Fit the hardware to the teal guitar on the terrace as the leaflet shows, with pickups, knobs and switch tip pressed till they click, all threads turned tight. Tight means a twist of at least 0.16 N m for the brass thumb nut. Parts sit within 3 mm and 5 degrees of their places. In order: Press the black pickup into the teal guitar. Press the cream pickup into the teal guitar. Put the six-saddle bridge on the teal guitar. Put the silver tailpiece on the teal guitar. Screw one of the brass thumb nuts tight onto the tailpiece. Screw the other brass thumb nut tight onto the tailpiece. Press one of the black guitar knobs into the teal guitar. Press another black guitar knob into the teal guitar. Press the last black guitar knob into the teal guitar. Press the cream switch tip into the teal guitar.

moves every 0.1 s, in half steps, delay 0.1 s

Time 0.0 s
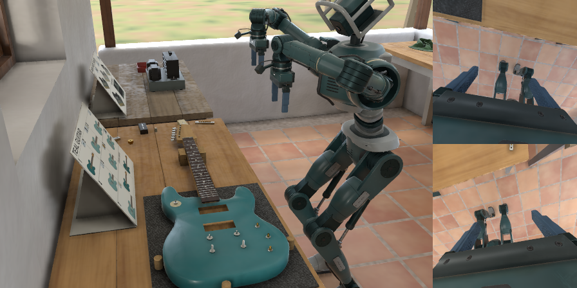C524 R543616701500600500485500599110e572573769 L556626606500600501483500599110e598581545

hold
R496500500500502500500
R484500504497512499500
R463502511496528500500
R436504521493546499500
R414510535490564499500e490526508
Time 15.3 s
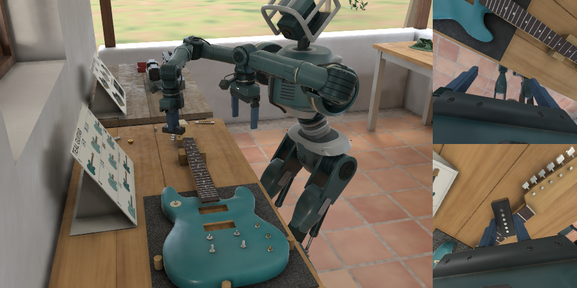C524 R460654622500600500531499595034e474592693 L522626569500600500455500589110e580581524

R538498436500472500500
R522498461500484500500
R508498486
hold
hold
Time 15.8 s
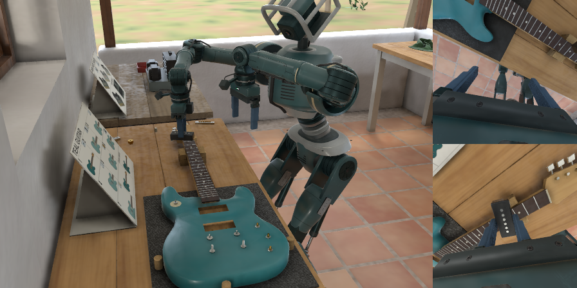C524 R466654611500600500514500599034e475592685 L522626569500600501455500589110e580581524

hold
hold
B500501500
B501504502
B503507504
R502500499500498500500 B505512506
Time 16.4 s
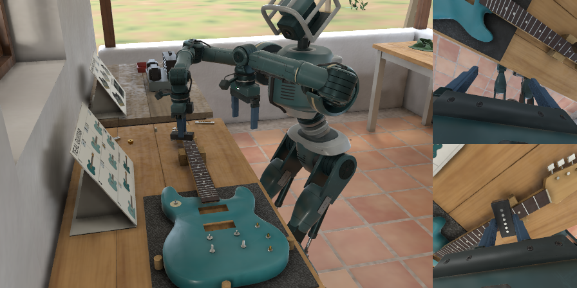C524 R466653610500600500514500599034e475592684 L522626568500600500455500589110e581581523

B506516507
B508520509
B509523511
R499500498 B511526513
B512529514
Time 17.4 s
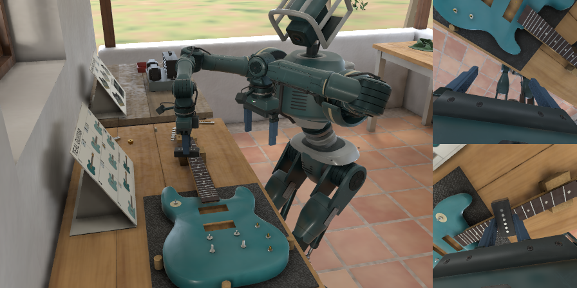C524 R473654573500600500505500600034e476592647 L533626536500600500448500585110e594581496

B516540519
B516540519
B516540519
B515540519
B515539519
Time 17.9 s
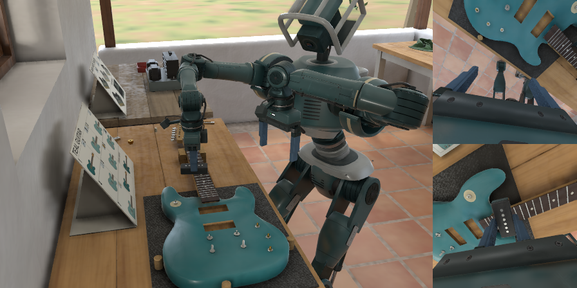C524 R482654539500600500497500600034e479592611 L544626507500600501441500581110e610581470

B515537518
B514535517
B513533516
B512531515
B511528513
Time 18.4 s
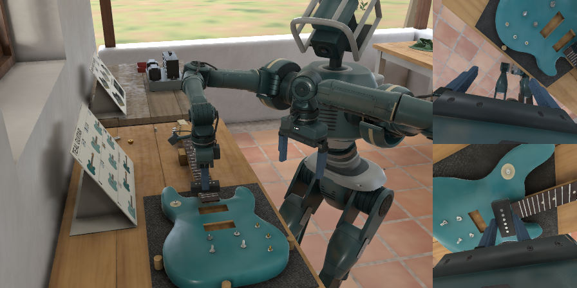C524 R490654515500600500491500600034e483592590 L554626486500600501437499577110e621581455

B510524511
B509521510
B507517509
B506514507
B504510504
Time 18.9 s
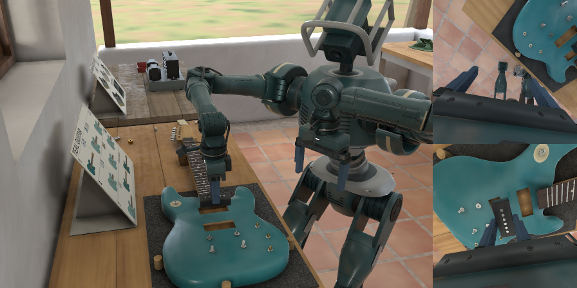C524 R497654497500600500487500599034e487592570 L562626471500600501433499575110e631581442

B502506502
hold
hold
hold
hold
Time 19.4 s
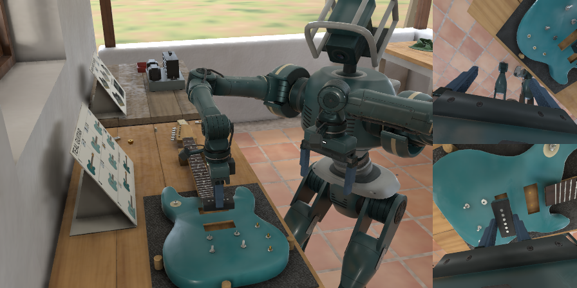C524 R498654494500600500486500599034e487592569 L564626469500600501433500574110e632581441

hold
R498516501500494500500
R496532502500490500500
R497538504500492500500
R498530501500496500500
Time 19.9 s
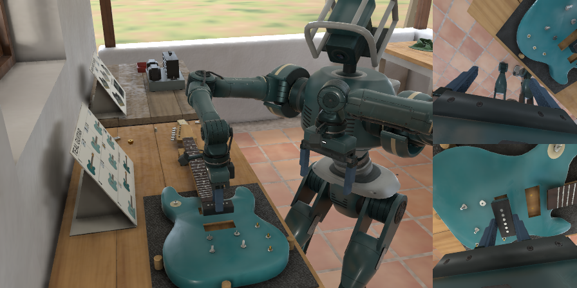C524 R498658495500600500482500598034e487594568 L564626469500600501433500574110e632581441

R500524500
R500518500
R500512500
R500506500
hold
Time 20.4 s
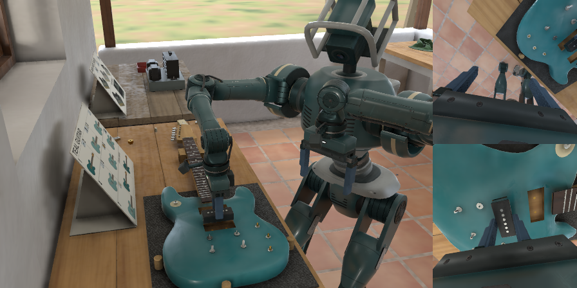C524 R498663495500600500481500598034e486597568 L564626469500600501433500574110e632581441

hold
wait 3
R504512498500496500500
R504526495
R504528495
R502518499
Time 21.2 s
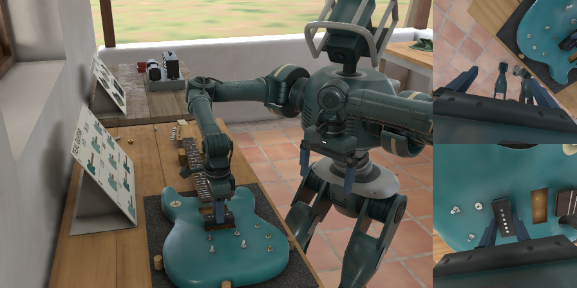C524 R498667494500600501479500598034e487599567 L564626469500600501433500574110e632581441

R501514502
R500512500
R500508500
hold
hold
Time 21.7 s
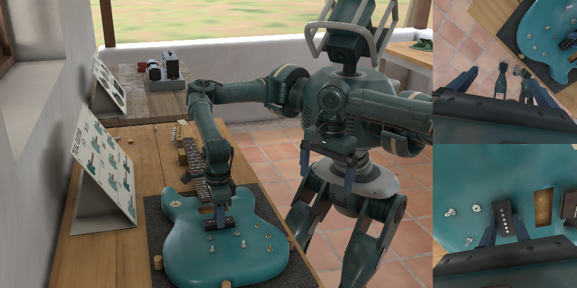C524 R499670494501600500479500598034e487601567 L564626469500600501433500574110e632581441

hold
R499498498500498500500
R499500498
R499506498
R498512501498500501500
R498518501
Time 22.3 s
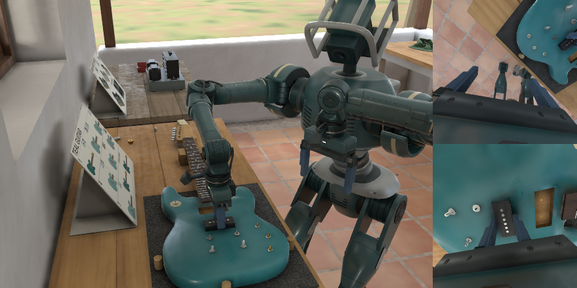C524 R499671494501600500479500598034e487601567 L564626469500600500433500574110e632581441

R497518499
R497526499
R497532499
hold
hold
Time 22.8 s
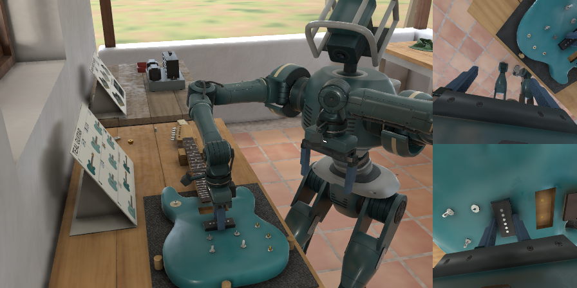C524 R499672494500600500479500598034e487602567 L564625469500600500433500574110e632581441

hold
R497522499
R497512499
R497502499
R497496499
R497494499
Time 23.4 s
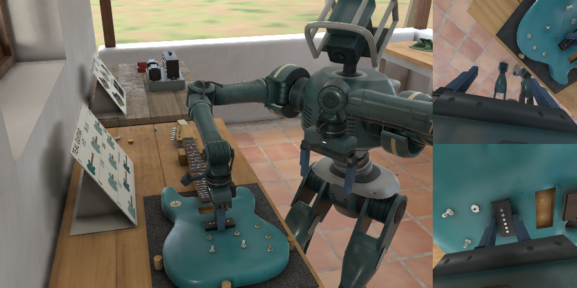C524 R499672494500600500479500598034e487602567 L564626469500600501433500574110e632581441

hold
hold
R497494499500500500512
hold
hold
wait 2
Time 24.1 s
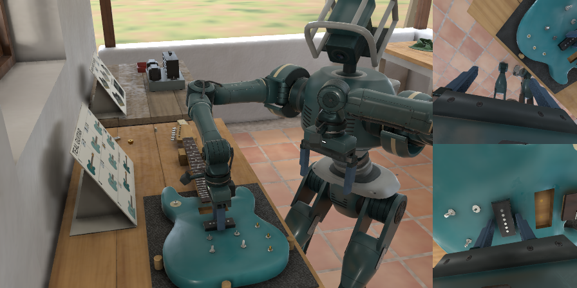C524 R499671494500600500479500598046e487601567 L564626469500600500433500574110e632581441

hold
R499466503
R500434512500502500509
R492428543498508501500
R485448577500516500500e478466576
R479468598500520500500e476472598
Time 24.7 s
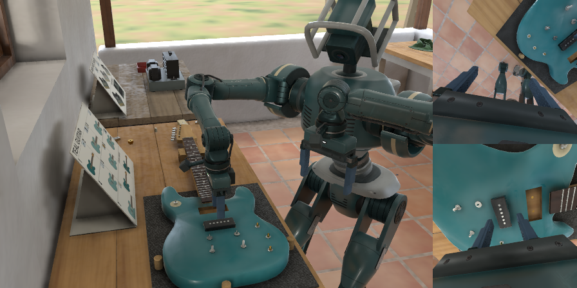C524 R498661498500600500481500598055e485596571 L564626469500600501433499574110e632581441

R479482607502522499500
R479494612502522499500
R479498612502520499500
R479502612502520499500
R478500610502520499500
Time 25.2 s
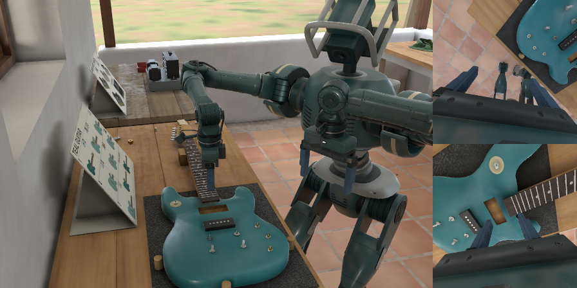C524 R492656528500600499501501600055e481594605 L564626469500600501433499574110e632581441

R476502611500522500500
R478502610501522502500e526516611
R478502610503520501500e535516611
R478500610502520499500
R478500610502520499500
